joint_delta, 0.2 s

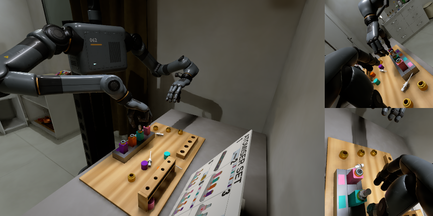R joints 33 63 -59 131 49 -49 12, 445 -62 133, 3 -1 -100, 47 88 1, 37, tips 17 20 123, 26 74 125, 6 74 125, -13 40 66. L joints 0 47 0 120 98 -77 -56, 447 193 181, 5 -34 -94, -12 93 -35, 96, tips 17 13 122, 29 -106 123, 6 -107 125, -18 -107 121. Torso joints 705. Camera 925 -482 493, -58 70 -40, 76 65 4

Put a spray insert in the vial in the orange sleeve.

R445471531472366464667501i500500500m500500500r500500499 Lt500500500m500500500r500500500
